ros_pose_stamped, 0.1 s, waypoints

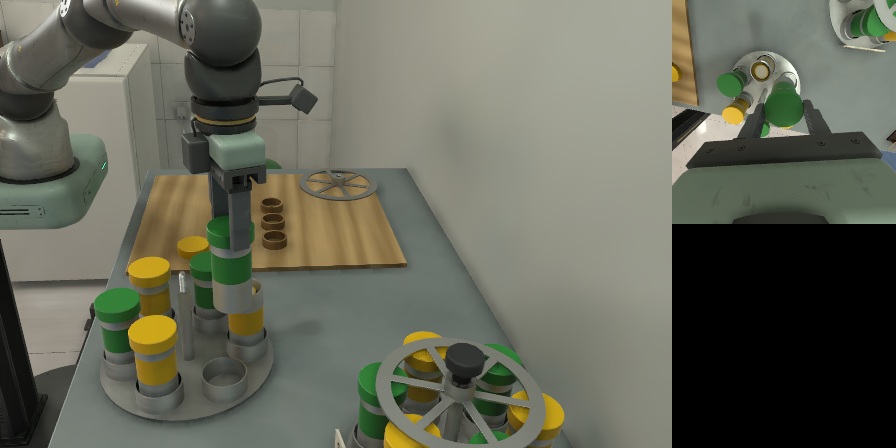R 443 -566 1080, 0 -1 -100, 36 -93 1, 54. Base. Camera 469 -1188 1414, 14 87 -47, 99 -13 5
pose: {position: {x: 0.4428, y: -0.5664, z: 1.0803}, orientation: {x: 0.983, y: 0.181, z: 0.000, w: 0.005}}
gripper: {position: 0.0539}
base: {forward: 0.0000, left: 0.0000, turn_left: 0.000}

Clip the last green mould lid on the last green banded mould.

pose: {position: {x: 0.4307, y: -0.5829, z: 1.0583}, orientation: {x: 0.984, y: 0.180, z: 0.001, w: 0.001}}
gripper: {position: 0.0440}
base: {forward: 0.0000, left: -0.0006, turn_left: 0.000}
